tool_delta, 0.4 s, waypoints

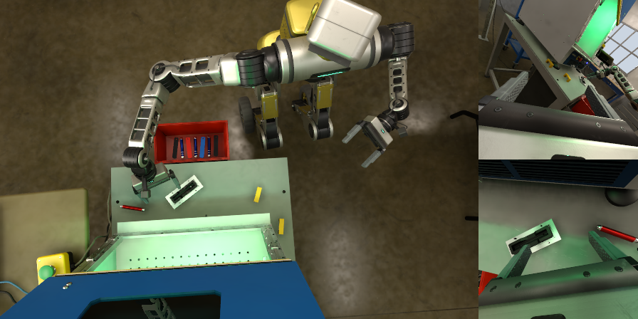R -250 1227 55, 22 86 -46, -91 1 -42, 110. L 412 1170 189, -71 7 -70, -66 -42 63, 110. Base. Camera 1284, 1 99 14, 100 -1 0

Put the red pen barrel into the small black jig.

R481535489482500530429 L500500500 B500500500
